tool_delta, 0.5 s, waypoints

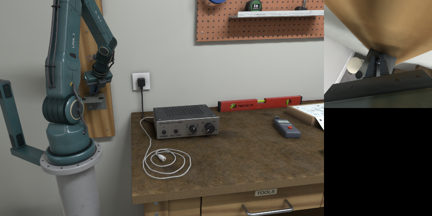R -318 269 1001, -42 76 49, 75 0 66, 10. Camera 1271, -1 34 94, 100 3 0

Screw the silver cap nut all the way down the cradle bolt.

R500500501459500549497
